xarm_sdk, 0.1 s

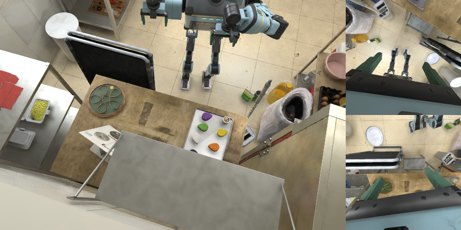R 338 -333 1218, 0 0 -100, 0 100 0, 110. L 427 40 1203, 0 0 -100, 0 -100 0, 110. Base. Camera 1251 -178 2247, -35 -1 -94, -8 100 1
right.set_servo_cartesian([337.9, -332.9, 1218.1, 180.0, 0.1, -180.0])
right.set_gripper_position(850)
left.set_servo_cartesian([427.3, 39.6, 1203.3, -180.0, -0.1, 0.0])
left.set_gripper_position(850)
base.move(0.0, 0.0, 0.0)

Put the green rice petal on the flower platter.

right.set_servo_cartesian([340.7, -332.6, 1217.6, 180.0, 0.0, -180.0])
left.set_servo_cartesian([430.1, 40.0, 1202.7, -180.0, 0.0, 0.0])
base.move(22.8, 0.4, 2.4)
